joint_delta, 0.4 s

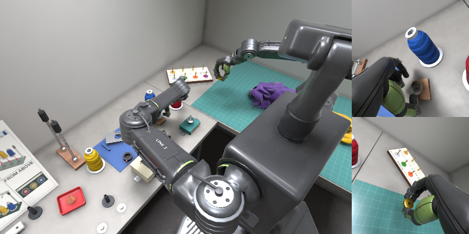R joints 113 82 -115 117 65 -60 50, 457 -383 140, -1 0 -100, 99 -12 -1, 17, tips 15 31 124, 24 63 125, 6 64 125, -10 43 56, -22 42 51. L joints 83 -1 -100 74 -129 90 -71, 543 -42 44, -1 1 -100, -87 -49 1, 24, tips 17 -19 106, 17 -74 108, 6 -43 74, -10 -40 66, -21 -39 60. Torso joints 362. Base. Camera -17 401 782, 49 -49 -73, -69 -72 2

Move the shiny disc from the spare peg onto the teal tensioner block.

R500500500500500500500485t502514496i499493498m500494498r500500500l501499501 L459498517485456500492501t500500500m500500500r500500500l501500501 B500500500
